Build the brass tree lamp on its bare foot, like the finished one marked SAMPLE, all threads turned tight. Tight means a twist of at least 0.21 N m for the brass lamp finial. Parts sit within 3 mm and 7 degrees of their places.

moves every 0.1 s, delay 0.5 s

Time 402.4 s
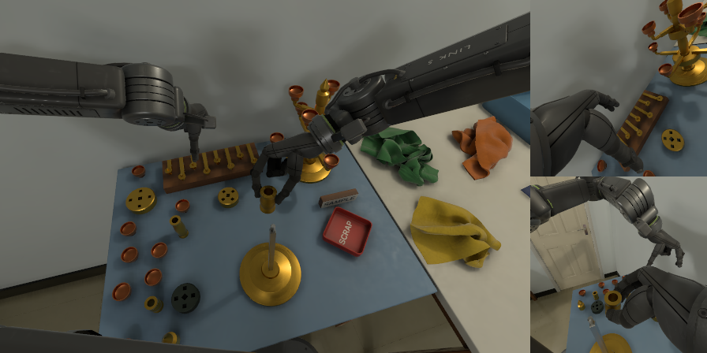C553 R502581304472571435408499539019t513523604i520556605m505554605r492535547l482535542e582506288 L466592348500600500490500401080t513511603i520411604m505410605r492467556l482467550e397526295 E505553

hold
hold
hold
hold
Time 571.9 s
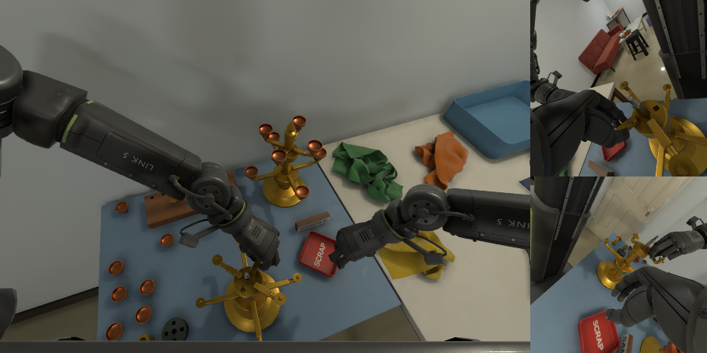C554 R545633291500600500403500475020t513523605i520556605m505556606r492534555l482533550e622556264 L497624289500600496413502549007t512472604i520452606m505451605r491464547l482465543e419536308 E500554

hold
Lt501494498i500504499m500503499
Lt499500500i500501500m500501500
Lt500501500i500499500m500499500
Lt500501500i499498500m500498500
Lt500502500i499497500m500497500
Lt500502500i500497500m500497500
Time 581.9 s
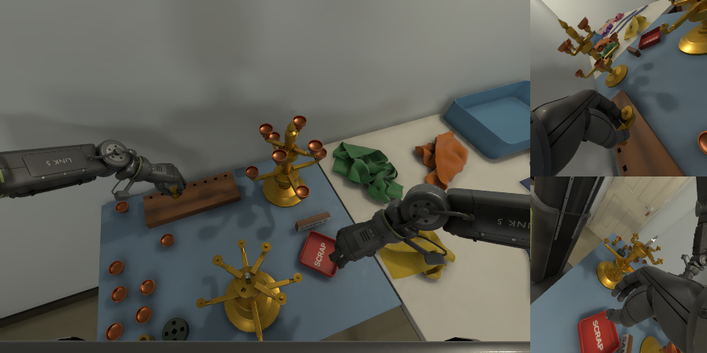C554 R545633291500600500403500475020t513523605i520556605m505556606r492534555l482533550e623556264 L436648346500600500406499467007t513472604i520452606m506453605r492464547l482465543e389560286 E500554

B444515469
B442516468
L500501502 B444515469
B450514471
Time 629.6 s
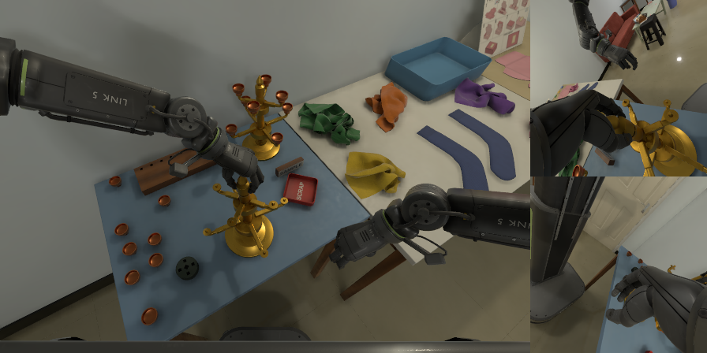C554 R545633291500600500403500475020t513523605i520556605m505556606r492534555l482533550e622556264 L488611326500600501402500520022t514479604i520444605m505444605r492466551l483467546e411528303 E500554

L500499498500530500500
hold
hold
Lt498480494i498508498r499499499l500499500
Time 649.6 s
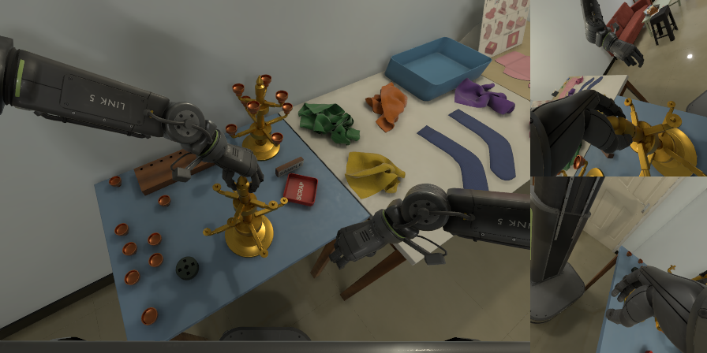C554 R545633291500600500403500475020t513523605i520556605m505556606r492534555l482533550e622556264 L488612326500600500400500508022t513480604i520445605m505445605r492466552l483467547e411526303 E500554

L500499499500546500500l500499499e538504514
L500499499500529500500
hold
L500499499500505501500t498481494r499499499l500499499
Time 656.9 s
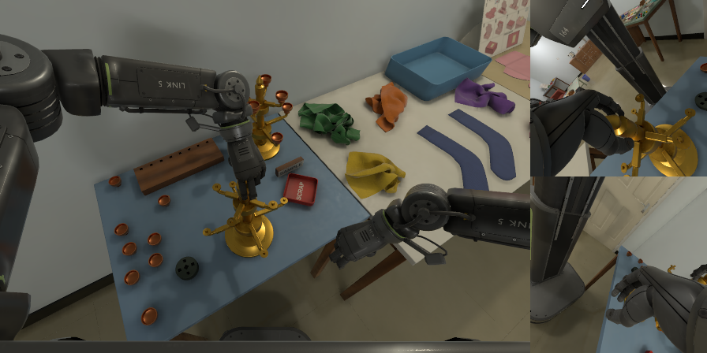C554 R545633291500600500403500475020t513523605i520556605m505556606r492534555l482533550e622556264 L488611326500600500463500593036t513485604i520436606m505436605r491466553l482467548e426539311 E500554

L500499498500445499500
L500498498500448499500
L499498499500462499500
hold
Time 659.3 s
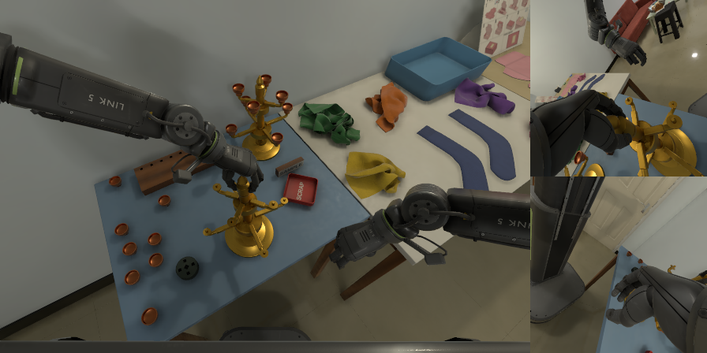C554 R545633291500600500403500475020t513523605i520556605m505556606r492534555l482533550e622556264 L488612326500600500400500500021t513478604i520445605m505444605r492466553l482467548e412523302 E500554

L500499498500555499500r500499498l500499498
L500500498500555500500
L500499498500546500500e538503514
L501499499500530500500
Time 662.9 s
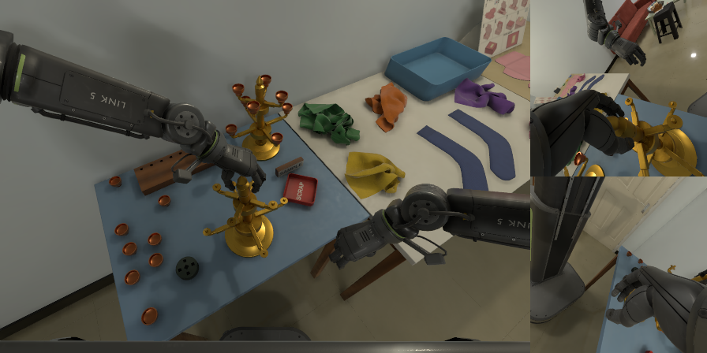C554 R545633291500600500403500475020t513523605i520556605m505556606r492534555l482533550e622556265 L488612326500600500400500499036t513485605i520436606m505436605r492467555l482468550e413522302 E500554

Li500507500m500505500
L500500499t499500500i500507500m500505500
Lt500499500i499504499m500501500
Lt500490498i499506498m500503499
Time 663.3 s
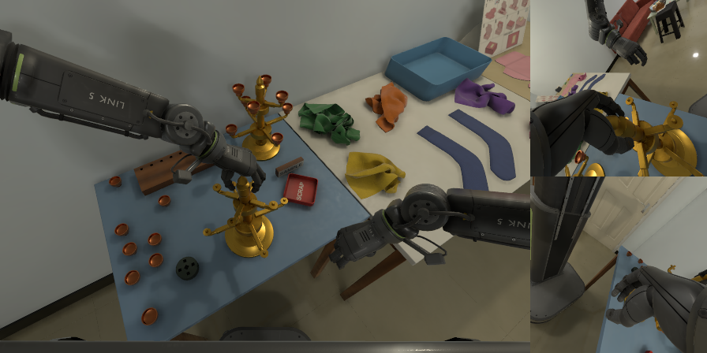C554 R545633291500600500403500475020t513523605i520556605m505556606r492534555l482533550e622556264 L488612326500600500400500499034t513484605i520438606m505437605r492467555l482468550e413522302 E500554

Lt501481495i498509497m500505497r500500498l500499498
Lt502476492i498511496m499508496
Li498512496r500500497l501500498
L500499499500509500500i498513496m500509497l501500498
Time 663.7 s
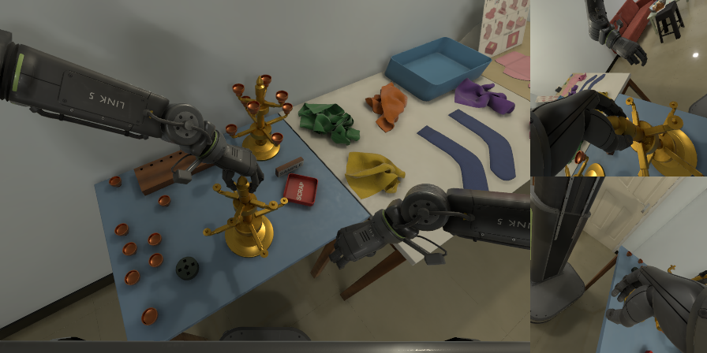C554 R545633291500600500403500475020t513523605i520556605m505556606r492534555l482533550e622556264 L488612326500600500400500499025t513481605i521444607m505443606r492467555l482468550e413522302 E500554

L500499499500525500500i498514496r500500498
L500499499500541500500t502481495i499512497m500507498r500500498l500500498
L499499499500550500500t502483495i499511497m500506498r500500498l500500498
L499499499500554500500t502480495r500500498
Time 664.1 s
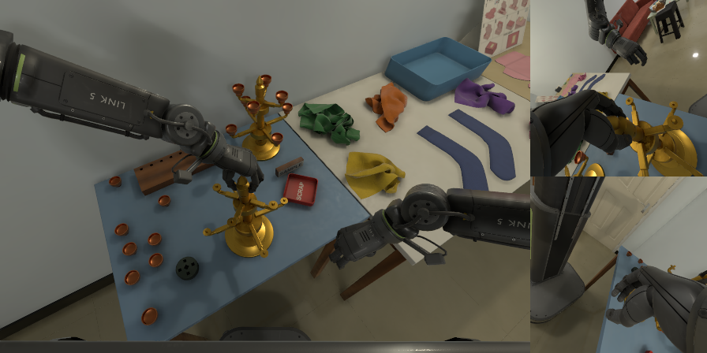C554 R545633291500600500403500475020t513523605i520556605m505556606r492534555l482533550e622556264 L488612326500600500400500499022t512479604i520445606m505444605r492467554l482467548e413522302 E500554

L500500499500554499500t502479493i498513496m500508497r500500498l500499498
L500500498500555499500t502478493r499499498
L500500498500555499500
L500499499500546500500l500499499
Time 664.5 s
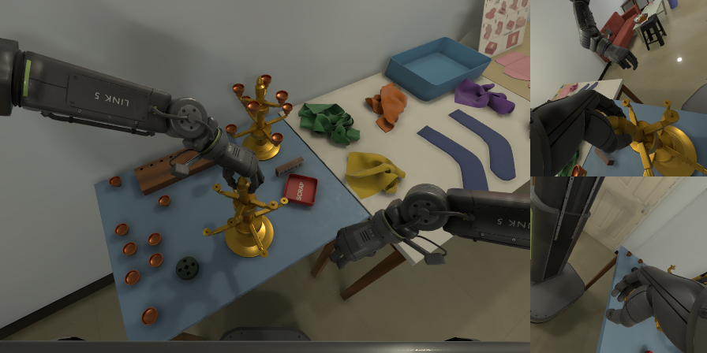C554 R545633291500600500403500475020t513523605i520556605m505556606r492534555l482533550e622556264 L489612326500600500402500520021t513479604i520445606m505445605r492467551l483467546e412528303 E500554

L500499499500530501500
hold
Li497514495r500499499
hold
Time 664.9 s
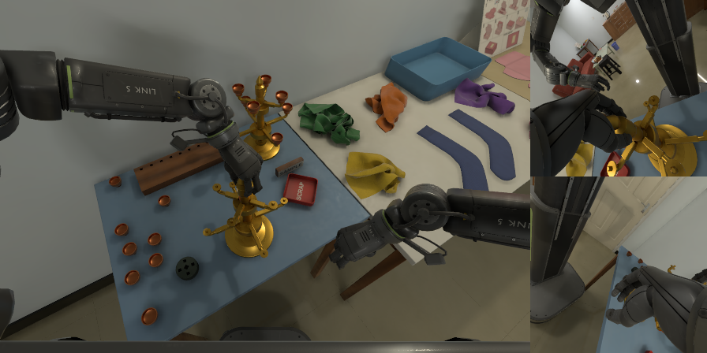C554 R545633291500600500403500475020t513523605i520556605m505556606r492534555l482533550e622556264 L488612326500600500430500571021t513479604i521445606m505445605r492467548l482466544e418537308 E500554

hold
Lt501483495i498511497m500506498r500499500
Lt500494499i499504499m500502499r500499500
Lt500501500i500499500m500499500r500501500
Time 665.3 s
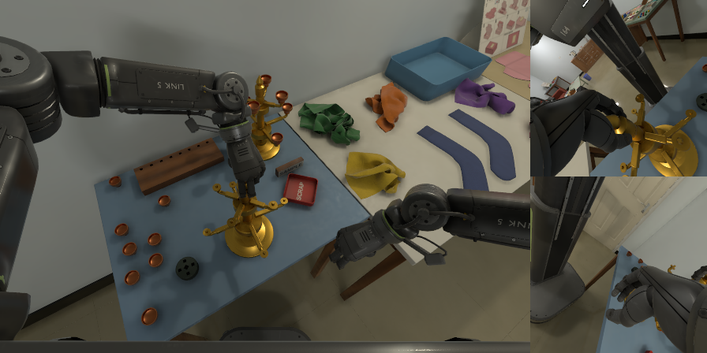C554 R545633291500600500403500475020t513523605i520556605m505556606r492534555l482533550e622556264 L488612326501600499464501593021t513479604i521445606m505445605r491466548l482465543e426540311 E500554

Lt500501500i500499500m500499500r500501500
Lt500502500i500499500m500498500
Lt500502500i500498500m500498500
Lt500505500i500493500m500495500r500500501l500500501
Li499493499m500495500r500500503l500501503
Lt499502500i499496499m500496500r500499504
Lr500501505l500501504
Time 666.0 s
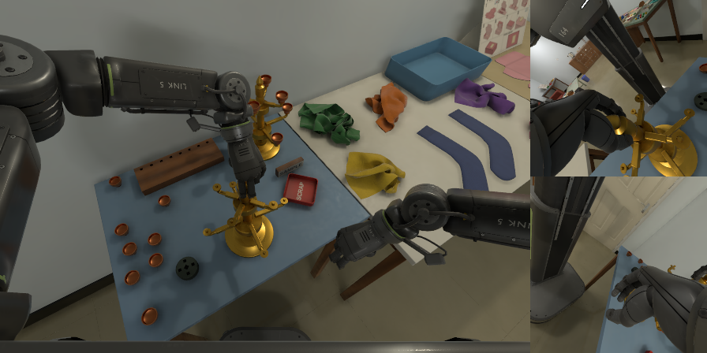C554 R545633291500600500403500475020t513523605i520556605m505556606r492534555l482533550e622556264 L488612326500600500465500594026t513481605i521443606m506443605r492466547l482465543e427540311 E500554

L499500498500497499500m500499500r500500503
L499500498500483499500r500500503l500500502
L499500498500467500500r500500502l500500501
L498500499500454500500l500500501
L498499499500448500500r500500501l500500501
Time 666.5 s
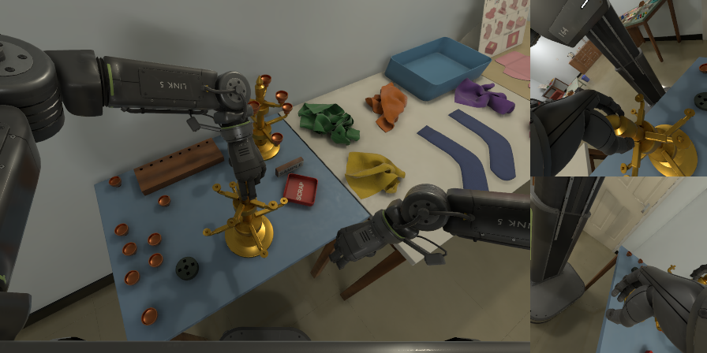C554 R545633291500600500403500475020t513523605i520556605m505556606r492534555l482533550e622556264 L488612326500600500465500594036t513486605i520436605m506438605r492465550l482466545e427539311 E500554

L498499499500446499500r500500501e467483483
L499499499500445499500l501501502
L499499499500445499500l501501501
L500498499500448499500
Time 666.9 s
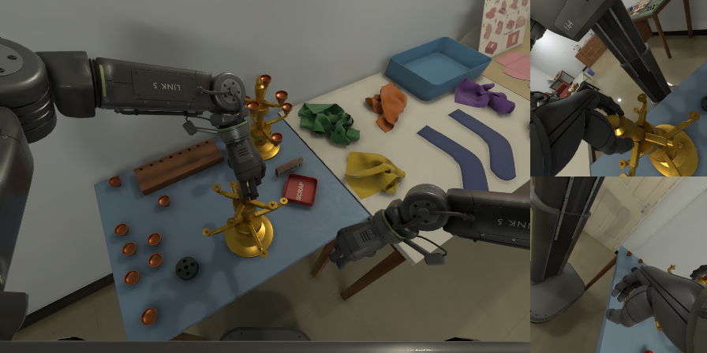C554 R545633291500600500403500475020t513523605i520556605m505556606r492534555l482533550e622556264 L488612326500600500451500587036t513485605i520436605m506437605r492466554l482466548e423539310 E500554

L499498499500462499500
hold
L499498499501491499500
hold
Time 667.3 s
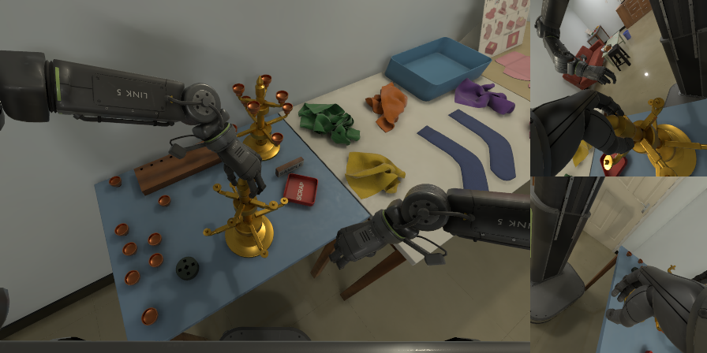C554 R545633291500600500403500475020t513523605i520556605m505556606r492534555l482533550e623556264 L488612326499600500411499546036t513485605i520436605m506437605r492466555l482467549e413534305 E500554

hold
L500499499500500500500
hold
Lt500494500i500505500m500505500
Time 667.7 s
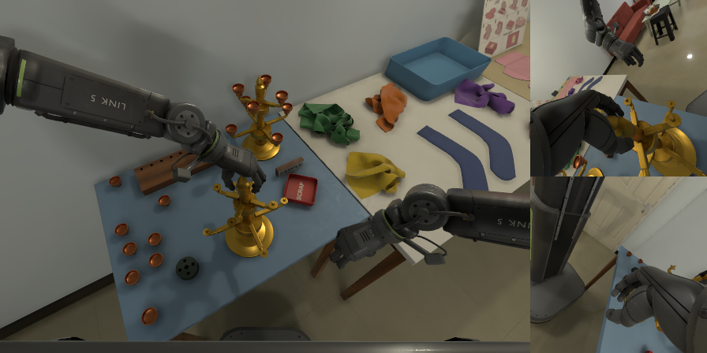C554 R545633291500600500403500475020t513523605i520556605m505556606r492534555l482533550e622556265 L488612326500600500400500501036t513485605i520436605m506437605r492466555l482467550e412524302 E500554

hold
Lt500494500i500505500m500505500
Lt500500499i500505500m500505500
Li500505500m500505500
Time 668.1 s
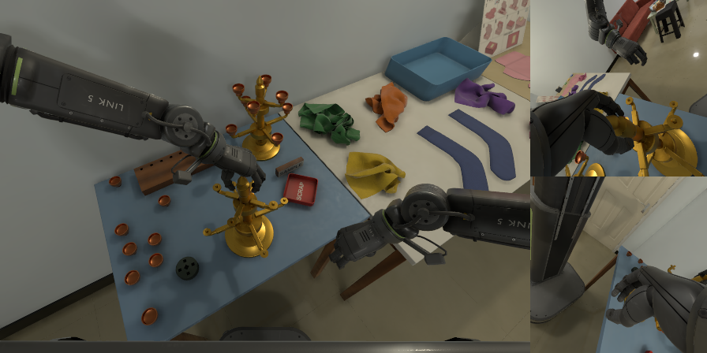C554 R545633291500600500403500475020t513523605i520556605m505556606r492534555l482533550e622556264 L488612326500600500400500499036t513485605i520436605m506437605r492466555l482467550e412523302 E500554

Li500505500m500501500
Lt500494499i500501499m500502499
Lt501485497i499504498m499505497r500500498l500499498
Lt502478494i499507497m499508496l500500498
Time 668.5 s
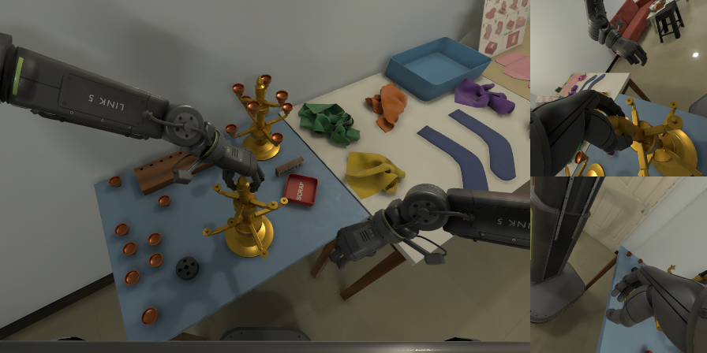C554 R545633291500600500403500475020t513523605i520556605m505556606r492534555l482533550e622556264 L488612326500600500400500499026t513481605i520442605m506442605r492466555l482467550e412523302 E500554

Lt502478494i499508498m499509497r500500497
L500499499500509500500t502480494i499509498m500509497l501500498
L500500499500525500500r500500498
L500500499500540500500r500500498l501500498
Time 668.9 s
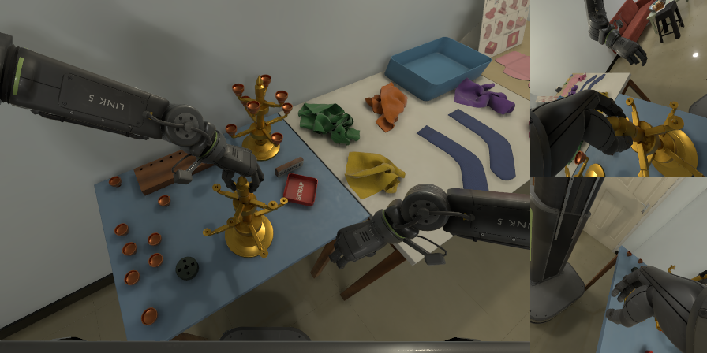C554 R545633291500600500403500475020t513523605i520556605m505556606r492534555l482533550e622556264 L488612326500600500400500499024t513481604i520444605m506444605r492466555l482467550e412523302 E500554

L500500499500550500500r500500498l500500498
L500500498500554500500
L500500498500555500500t500481494r500500498l500500498
L500500498499555499500
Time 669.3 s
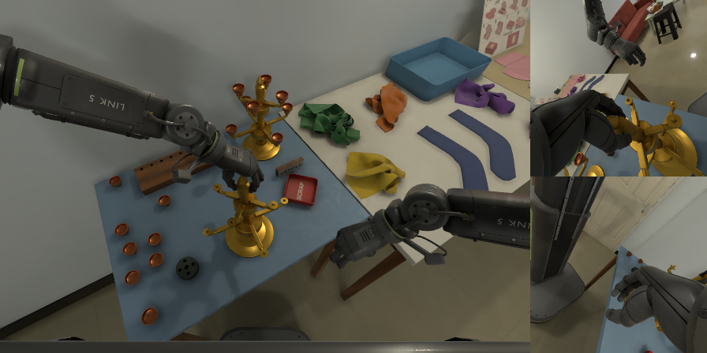C554 R545633291500600500403500475020t513523605i520556605m505556606r492534555l482533550e622556264 L488612326500600500400500503021t513479604i520445605m505445605r492466552l483467547e412524302 E500554

L500500498499556500500e541512517
L500500499499547500500t499481494r499499499l500499499e539505514
L500499499500530500500
L500499498500515500500
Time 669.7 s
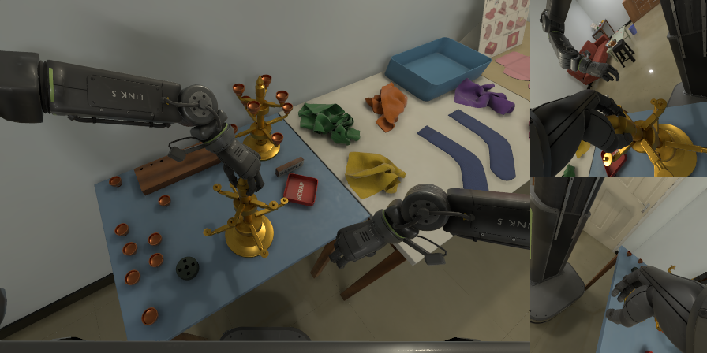C554 R545633291500600500403500475020t513523605i520556605m505556606r492534555l482533550e623556264 L488612326500600501415499553021t514479604i520445605m505445605r492466550l482467545e413535305 E500554

Lr500499499l500499500
hold
hold
Lt499485496i499507498m500506498
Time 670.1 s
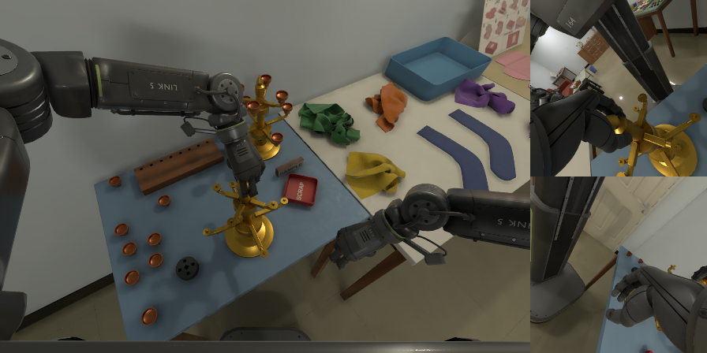C554 R545633291500600500403500475020t513523605i520556605m505556606r492534555l482533550e622556264 L488612326500600500457500590021t514479604i520445605m505445605r492466548l482466543e424539310 E500554

Lt499495499i500502499m500502499
Lt500501500i500499500m500499500
Lt500501500i500499500m500499500
Lt500501500i500498500m500498500
Lt500501500i500497500m500497500
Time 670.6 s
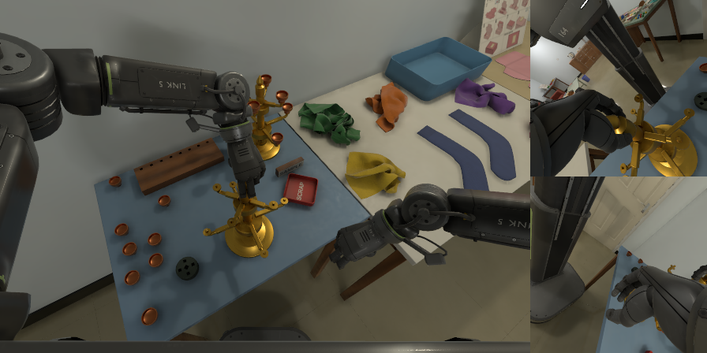C554 R545633291500600500403500475020t513523605i520556605m505556606r492534555l482533550e622556264 L488612326500600500465500594022t514479604i520445605m505445605r492465548l482465543e427539311 E500554

Lt499504500i500494500m500494500r500501501l500501501
Lt499505500r500501504l500500502
L499500499t499503500r500501503l500501503
Lt499500500m500498500r500499504
L499500499500497500500i499499500r500500504l501502503
L499499499500483500500r500501504
L499499499500467500500l501501502
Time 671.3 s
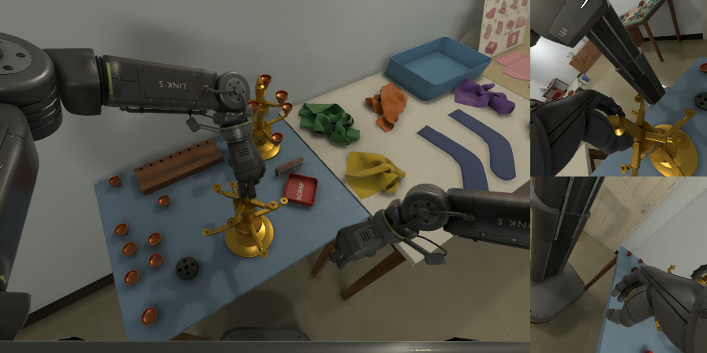C554 R545633291500600500403500475020t513523605i520556605m505556606r492534555l482533550e622556264 L488612326500600500465500594030t514483604i521440605m505440605r492465548l482466543e427539311 E500554

L498499499500454500500r500500501
L498499498500448500500l500500501
L498499498500446499500e469483484
L499499499500445499500
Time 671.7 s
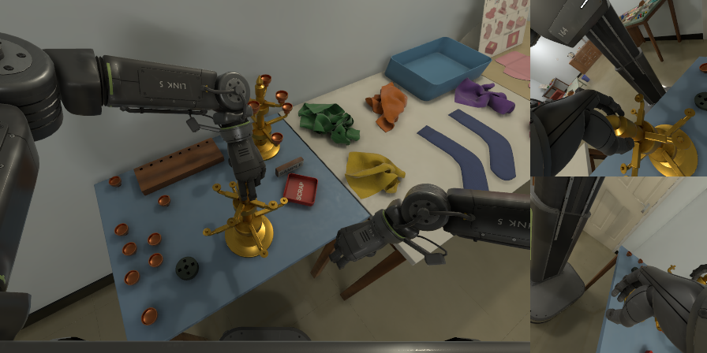C554 R545633291500600500403500475020t513523605i520556605m505556606r492534555l482533550e622556264 L488612326500600500464500593036t513485604i520437605m505436605r492465553l482467547e427539311 E500554

L499499499500445499500l500499501
L499499499500448499500
L499498499500462499500
hold
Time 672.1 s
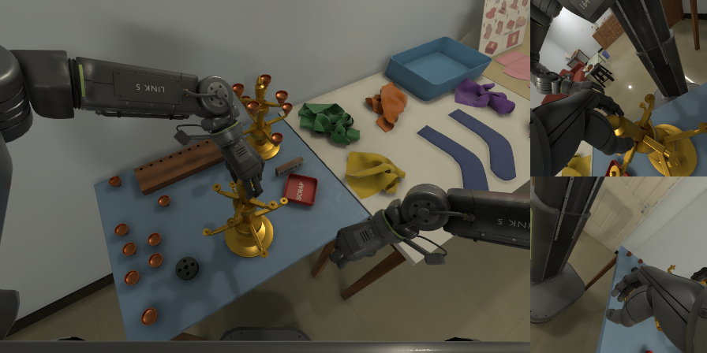C554 R545633291500600500403500475020t513523605i520556605m505556606r492534555l482533550e622556264 L488612326499600500429499570036t513485604i520436605m505436605r492466555l483468549e418537308 E500554

hold
hold
hold
hold
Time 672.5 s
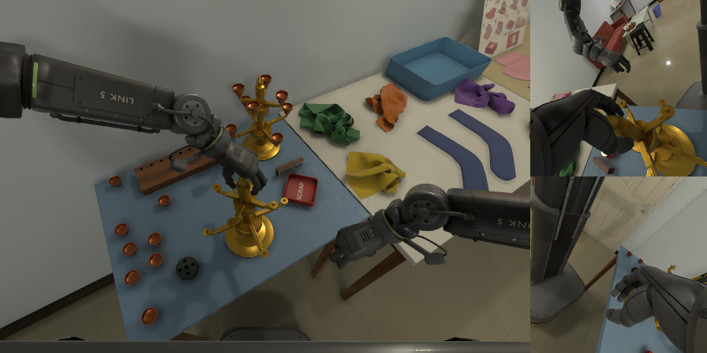C554 R545633291500600500403500475020t513523605i520556605m505556606r492534555l482533550e623556264 L488612326499600500402499518036t513485604i520436605m505436605r492466555l482467550e412527303 E500554

Lt500495500i500504500m500505500
hold
Lt500495500i500504500m500505500
Lt500496500i500504500m500505500
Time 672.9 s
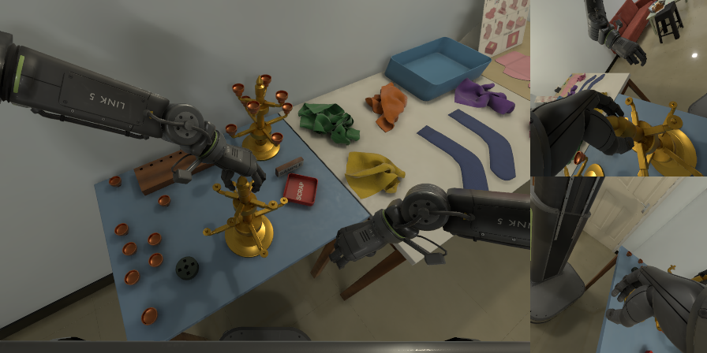C554 R545633291500600500403500475020t513523605i520556605m505556606r492534555l482533550e622556264 L488612326500600500400500499036t513485604i520436605m505436605r492466555l482467550e413522302 E500554

Lt500501500i500504500m500505500
Li500504500m500502500
Lt500498500i500499500m500501500
Lt500489498i500503499m500504498r500500499l500500499
